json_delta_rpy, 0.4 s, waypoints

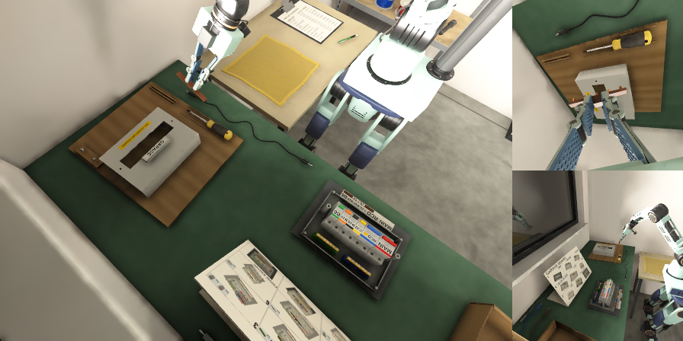R 518 -392 233, 40 -29 -87, 1 95 -32, 17. Base. Camera 830 46 755, -36 -23 -91, -63 77 6

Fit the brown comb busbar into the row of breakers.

{"arm": {"position": {"x": 8.4, "y": 146.7, "z": -5.7}, "rotation": {"roll": 6.3, "pitch": -1.0, "yaw": 0.3}, "grip": 0.00}, "base": {"forward": 0.0, "left": -0.1, "turn_left": 0.0}}
